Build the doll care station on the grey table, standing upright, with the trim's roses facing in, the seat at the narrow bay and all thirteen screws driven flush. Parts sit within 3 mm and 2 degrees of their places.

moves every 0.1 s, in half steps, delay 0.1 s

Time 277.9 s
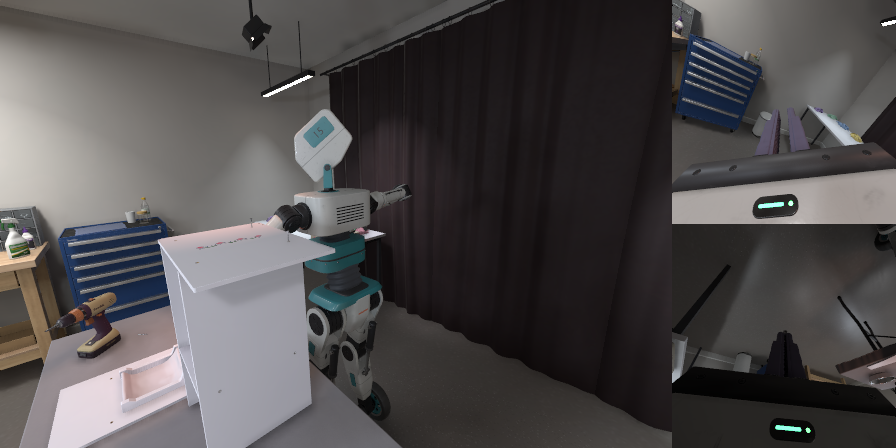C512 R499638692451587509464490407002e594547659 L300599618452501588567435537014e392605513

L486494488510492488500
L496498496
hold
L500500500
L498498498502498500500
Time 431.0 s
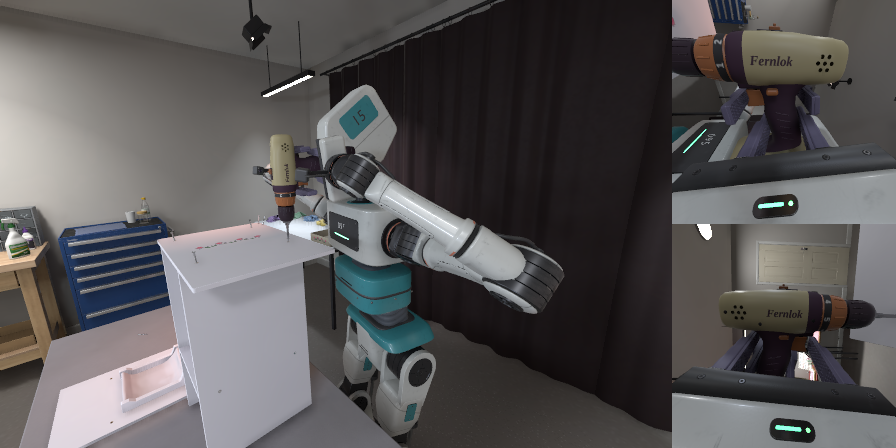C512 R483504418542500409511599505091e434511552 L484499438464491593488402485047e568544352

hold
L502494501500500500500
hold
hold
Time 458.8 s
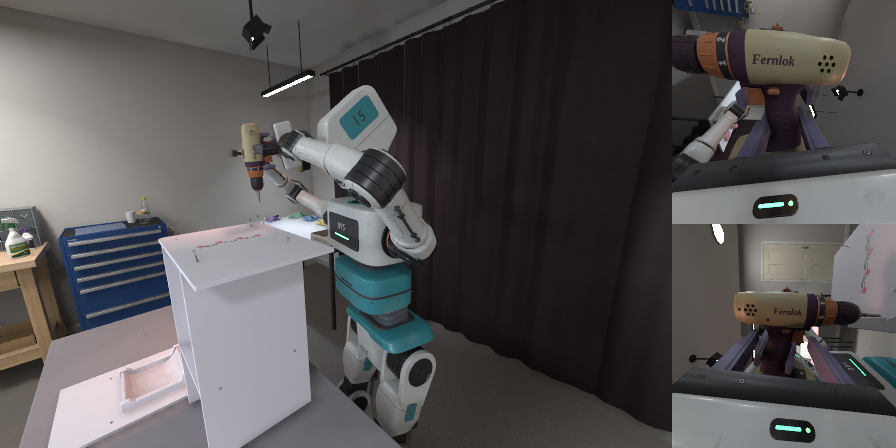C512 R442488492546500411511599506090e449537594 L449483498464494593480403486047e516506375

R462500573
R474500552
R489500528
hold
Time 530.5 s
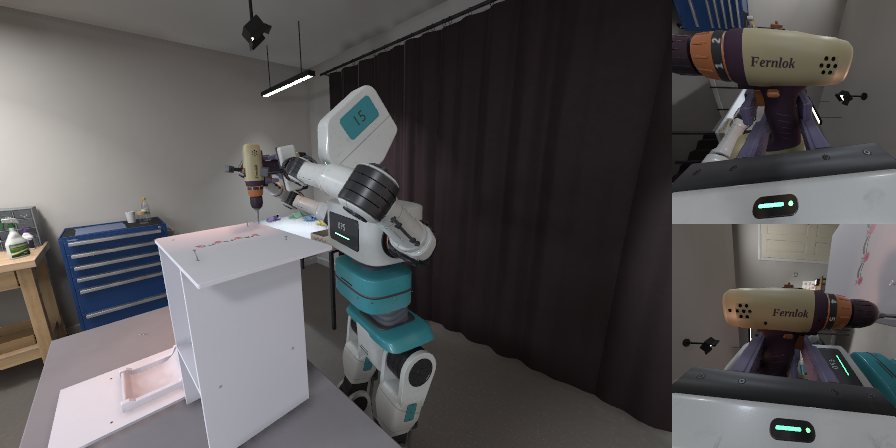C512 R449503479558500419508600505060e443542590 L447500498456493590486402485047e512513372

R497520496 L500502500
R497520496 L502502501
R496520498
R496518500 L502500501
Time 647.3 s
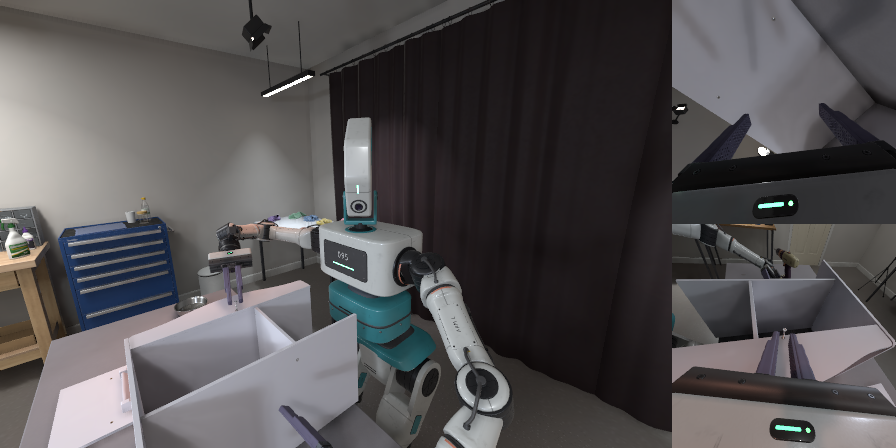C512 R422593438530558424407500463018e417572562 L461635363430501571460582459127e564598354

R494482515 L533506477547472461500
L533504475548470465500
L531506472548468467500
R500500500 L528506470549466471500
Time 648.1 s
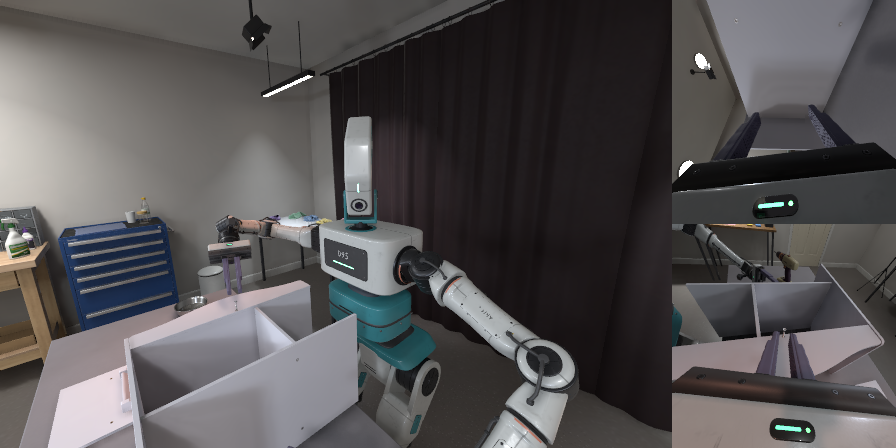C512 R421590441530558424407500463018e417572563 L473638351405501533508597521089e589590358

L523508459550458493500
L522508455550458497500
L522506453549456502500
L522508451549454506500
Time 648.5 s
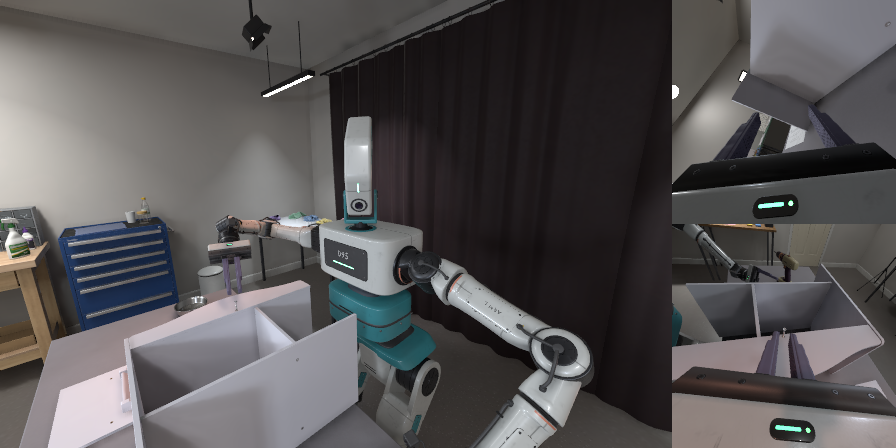C512 R421590441530558424407500463018e417572563 L479640341400500497498578562089e598587361

L523510446548452510500
L525510442546452512500
L524510440545452516500
L524512438543452521500
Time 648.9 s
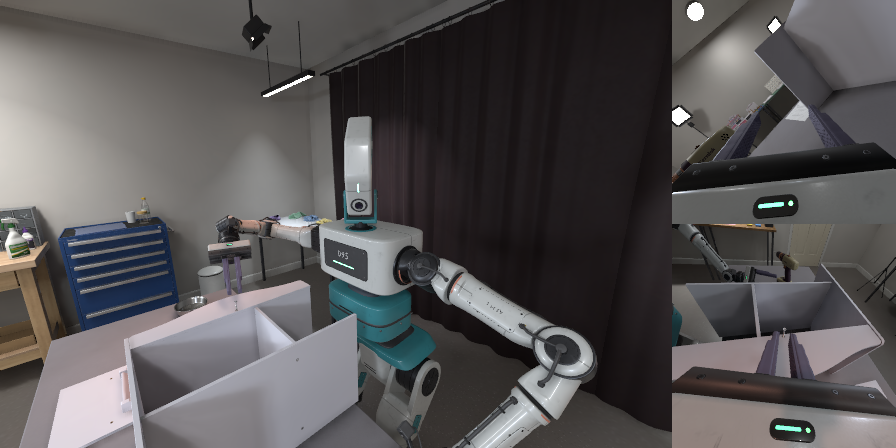C512 R421590441530558424407500463018e417572563 L484641331406500467472554579089e599588362

L523514432542450525500
L525516428538450527500e471534492
L524518422534450530500e464536491
L523518414531450534500e461542493
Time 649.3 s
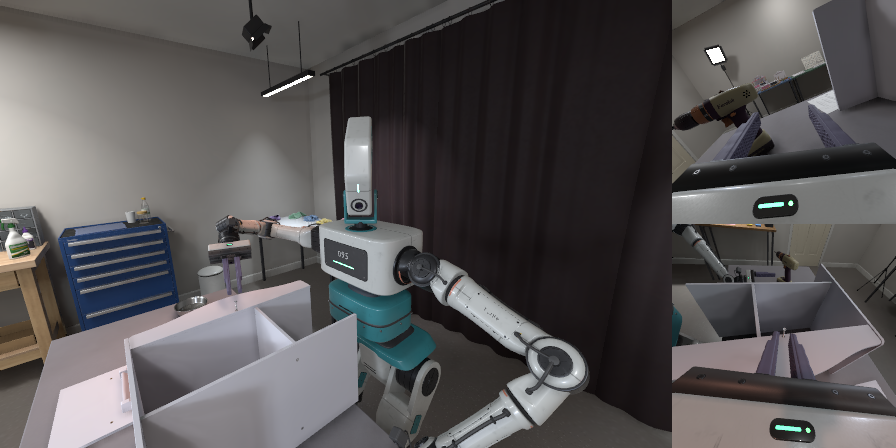C512 R421590441530558424407500463018e417572563 L489644317424500435436521574089e595593361

L520520409527454535500e457544496
L518520405522460531500e453542496
L511518418515470524500
L506514439508482517500
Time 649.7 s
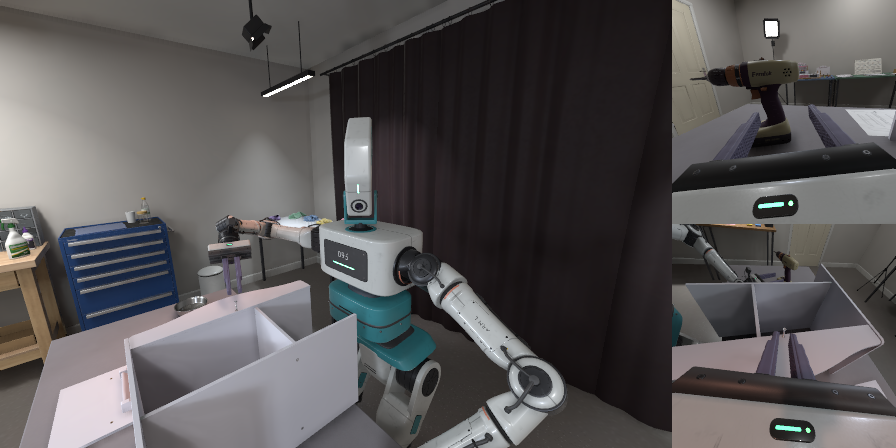C512 R421590441530558424407500463018e417572563 L493649297450500413414489549089e586603360

L503506465505492507500
hold
L500500500500500500500
hold
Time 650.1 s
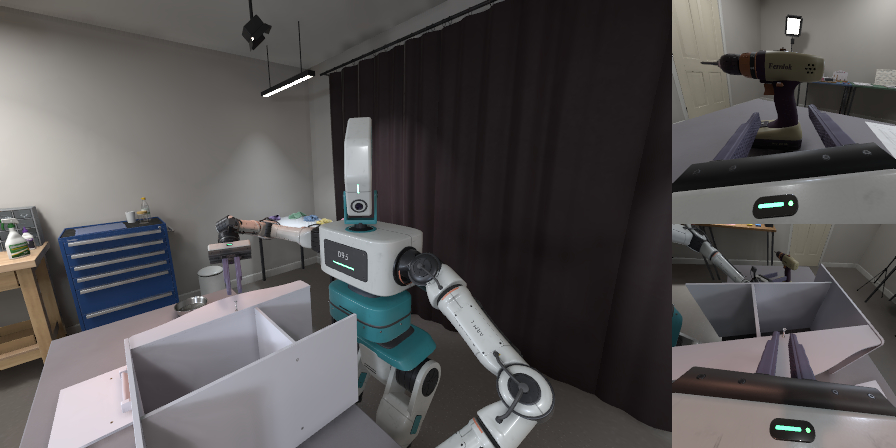C512 R421590441530558424407500463018e417572563 L494650289458500409411480541089e582606360

hold
hold
hold
L489504481
L479510460
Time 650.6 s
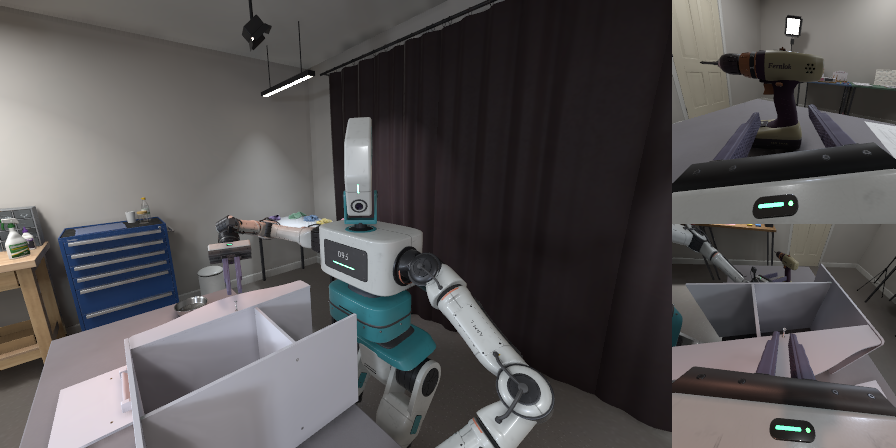C512 R421590441530558424407500463018e417572563 L494651289458500409411480541089e582606360

L474510453
L476508455
L478504457
L478502457e467504494
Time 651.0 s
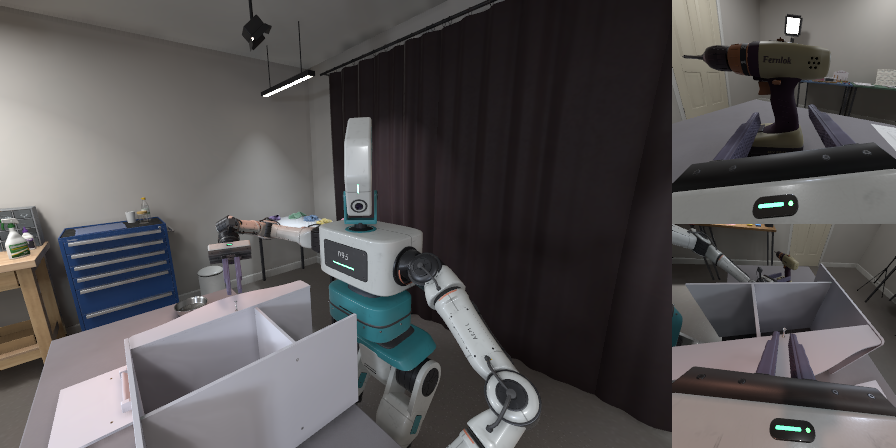C512 R421590441530558424407500463018e417572563 L488653278458500409411480541089e574610360

L480500458e467500494
L483500464
L491500481
L497500494
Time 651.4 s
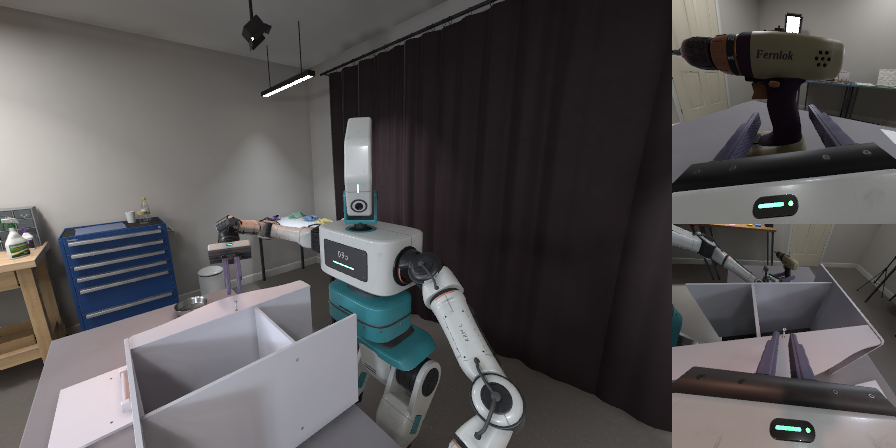C512 R421590441530558424407500463018e417572563 L485653270458500409411480541089e568610359

hold
L500500500500500500460
L500500500500500500460
L500500500500500500460
hold
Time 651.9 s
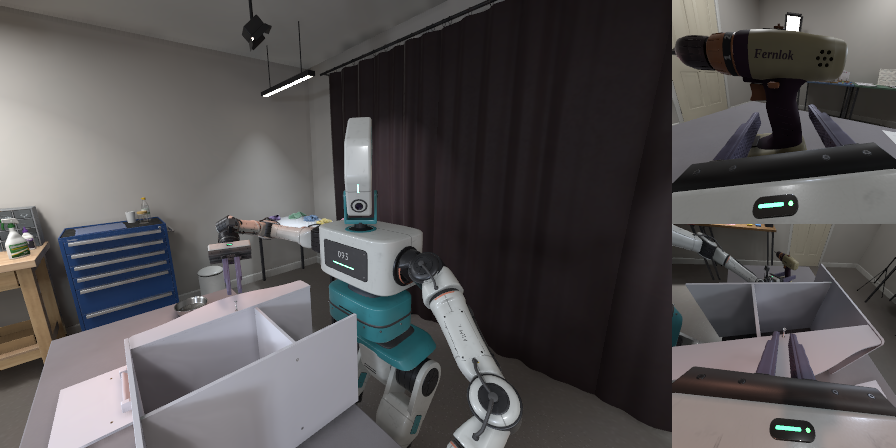C512 R421590441530558424407500463018e417572563 L484653270458500409411480541077e568610359

L500500500500500500460
L502502500500500500460
L502502500500500500460
L504502499500500500490
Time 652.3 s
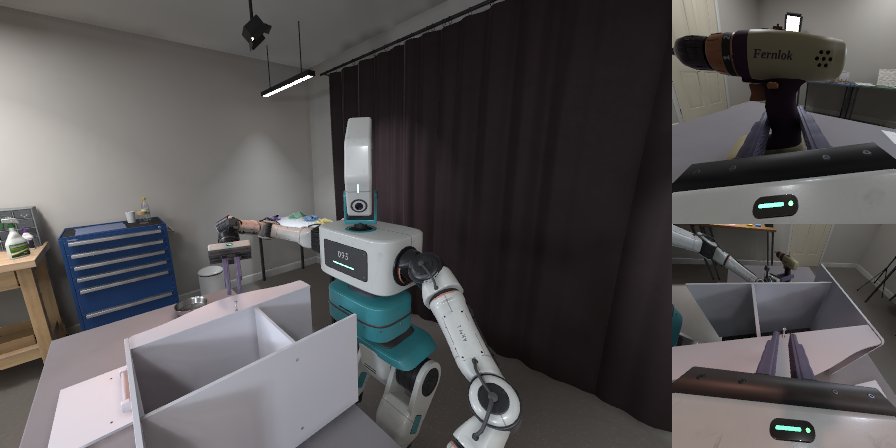C512 R421590441530558424407500463018e417572563 L484653270458500409411480542047e568610359

L504502499500500500490
L504502499500500500490
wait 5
R500488500503502490500 L504478499
R500474502503504479500 L506452499
R501464506502506471500 L507420495
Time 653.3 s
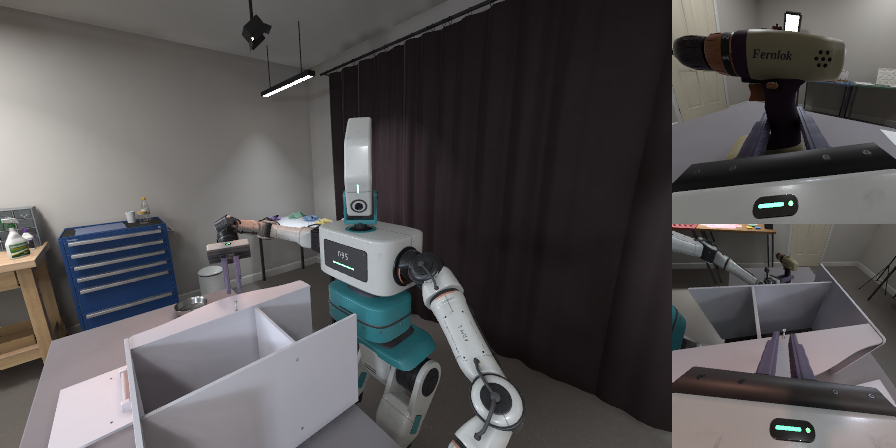C512 R421589441532557425407505464018e417572562 L484652270457501410411480542047e569610359

R499460510502506467500 L513398492494502499500
R497458508503508465500 L529394492491510495500
R499456508505508463500 L543396488489516493500e574428496
R501452510505506463500 L529388492487522492500e564432500
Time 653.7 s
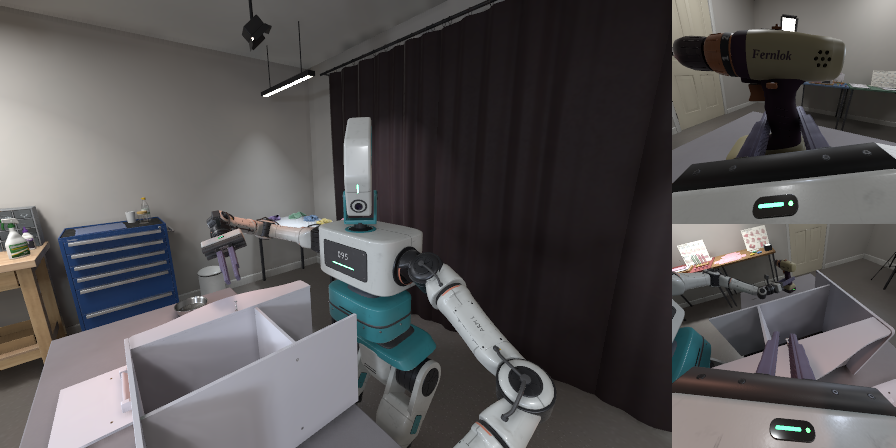C512 R420580442542550424409530470018e416572561 L489634269453501412413482546047e579601357

R499452510505506463500 L502382500485528490500e551440503
R497452510505508461500 L474386505485528490500
R497452510505508463500 L467398506487524492500
R497450510505506463500 L463416509489520493500
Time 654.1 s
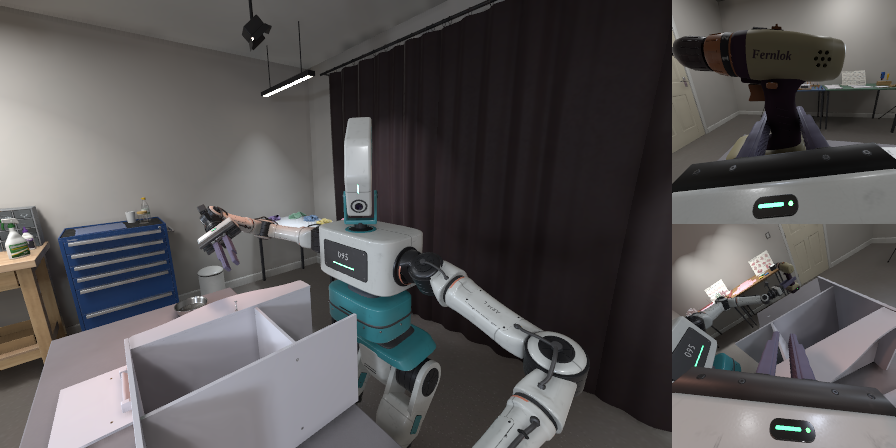C512 R420569444551540423421556476018e415571559 L488612269436498424424492564047e591588358

R498452512505506465500e502490502 L469428506491514495500
R500460512504506471500 L473442506494510497500
R499468510503504477500 L479450507494508499500
R499484506502502488500 L489468506494506499500
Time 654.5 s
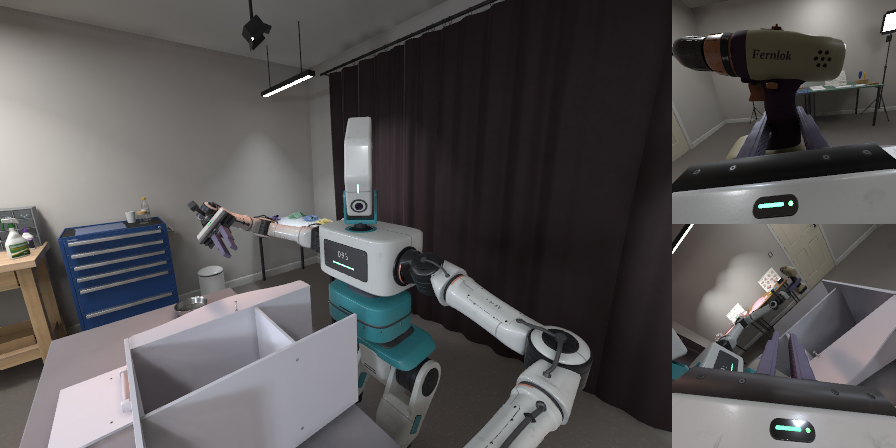C512 R420559446556529423437576483018e415569559 L480599270427497432432498573047e591584357

R501494504
hold
hold
hold
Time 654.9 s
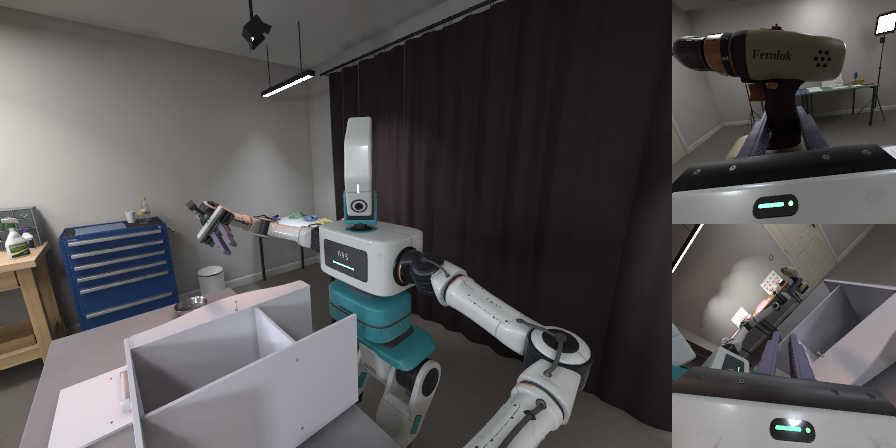C512 R420558446556529423438577483018e415569559 L480598270426497433433498574047e591585357

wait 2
R501500506 L501484504
hold
R501500506
L502490502
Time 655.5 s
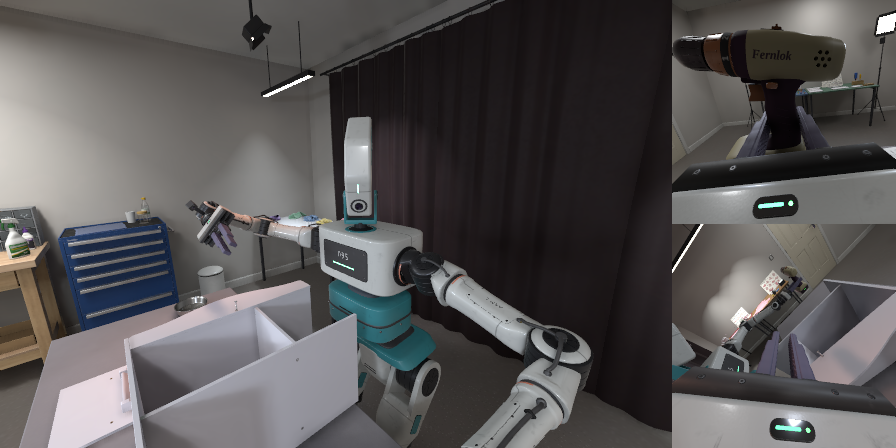C512 R420558446556529423438577483018e415569559 L480597270426496433433498574047e591584357

hold
L500488502
R501486508501500490500 L486478502496502497500
R502470514503502477500 L468462502495508495500
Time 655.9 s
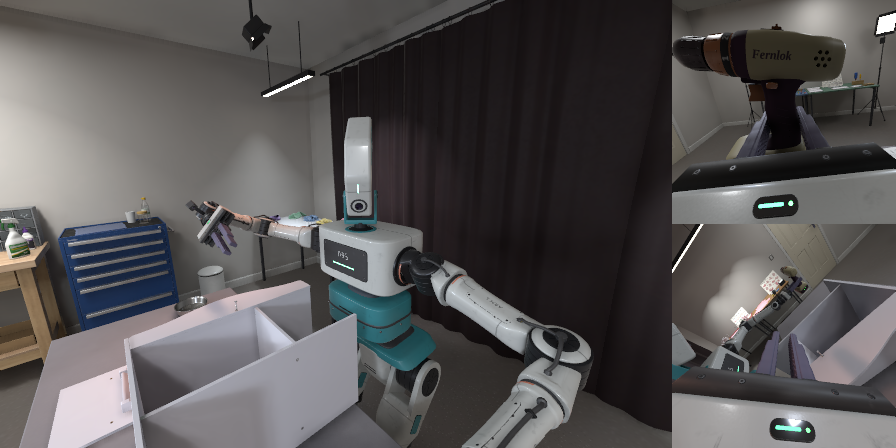C512 R420558446556529423438577483018e415569559 L480597270426496433433498574047e591584357

R502460518506504469500 L450442503493514495500
R503458520507504465500 L438424504491516495500
R503460520509504462500 L433414509489518495500
R503464522509502462500 L433408513489520495500
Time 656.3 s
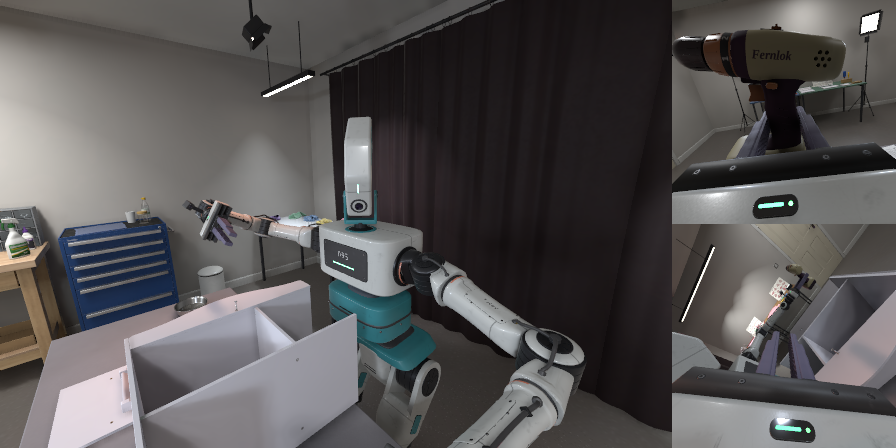C512 R420550449560518422459590489018e416569561 L468586270419498442441504581047e582583354

R507470521509502464500 L438404518489520493500
R507476521510500466500 L443400524487518494500
R507482521510500468500 L447404529487518496500
R506488517510500470500 L452410531490518497500
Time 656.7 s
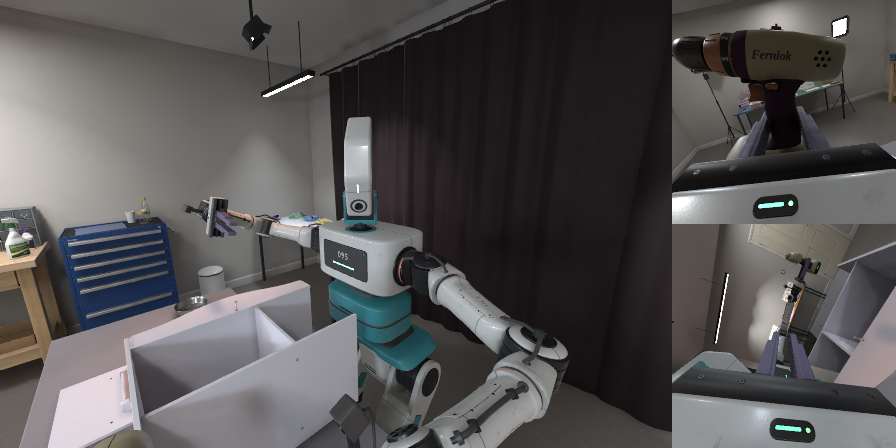C512 R421544453563509423481598496018e417570562 L456571273412499453453512588047e574579351

R508494515509500475500 L455422526492516497500
R508496513507500479500 L460430519494512497500
R506498511506500483500 L466442515494510499500
R505498509504500487500 L473452510494508501500
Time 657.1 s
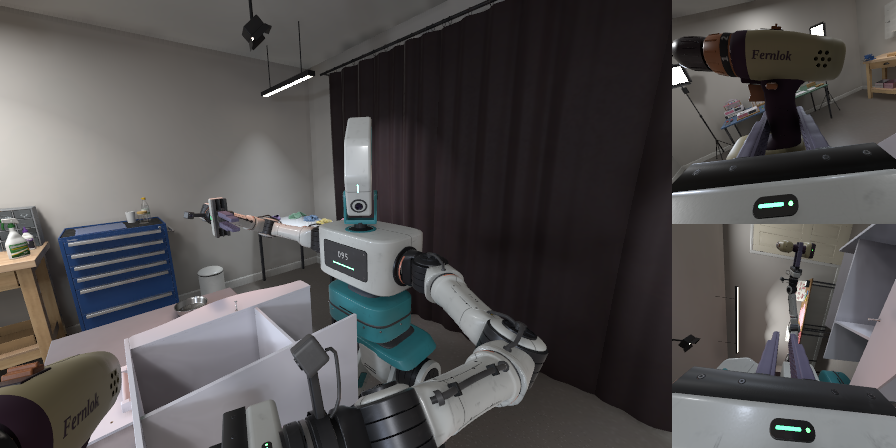C512 R422542456563501423503600504018e419571566 L444555278406501465466518592047e561574350

R503498508503500492500 L485468508
hold
R503500504
R503500504
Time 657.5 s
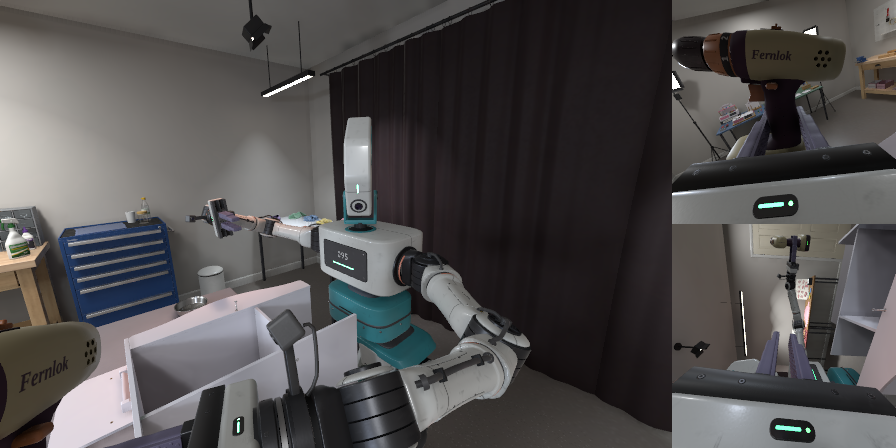C512 R423542456563499423508599506018e420571566 L441551279405501468469519593047e558573350

L501490504
L501490504
hold
R503498504
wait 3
B499500495
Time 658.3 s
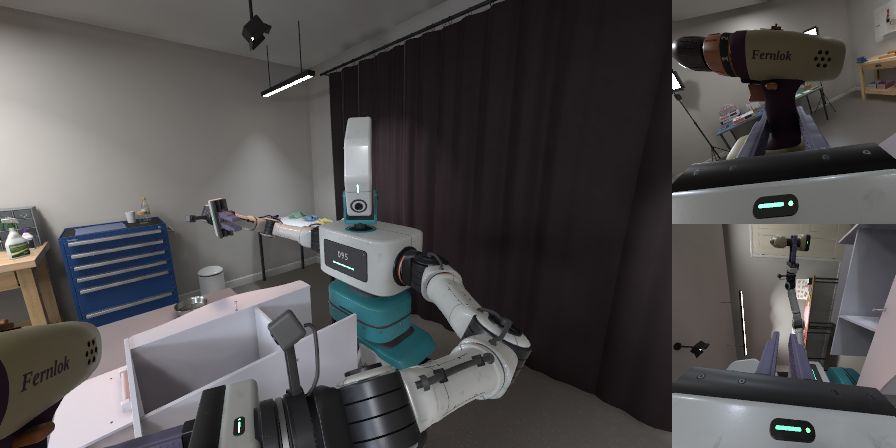C512 R423542456563499423508600506018e420571566 L441551279405501468468519593047e558573349

B496500483
R501498506 B493500467
L496488511 B490500453
R499498508 L494488511 B487501442
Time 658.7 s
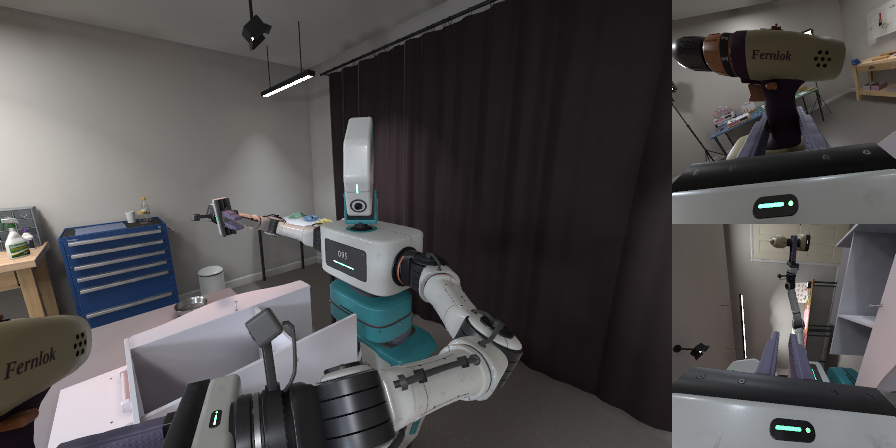C512 R423542463559500420508600505018e426571573 L433551284404501473473519594047e553573349

B486501435
R504498505 L503488503496500501500 B485501431
L503488503 B485501430
B486501434
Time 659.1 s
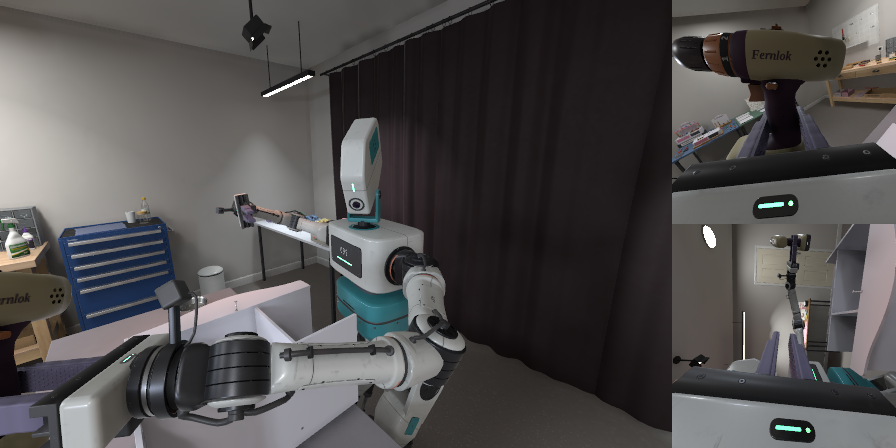C512 R427542491540499408509600503018e458571600 L397551315400501495495520598047e525573352

L503488503498500501500 B487501441
L505490497 B489500451
L508490498 B492500464
L508490497 B496500480
